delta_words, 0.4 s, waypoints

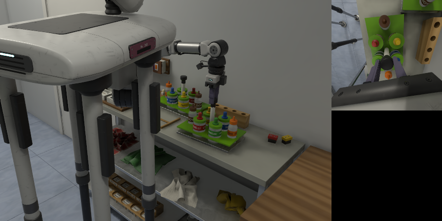R 217 525 1265, 0 100 0, 49 0 87, 34. Base. Camera 709, 1 42 91, 100 -2 0

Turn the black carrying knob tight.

R right 1 tipnear 1 cw 54 close 34 B500500500
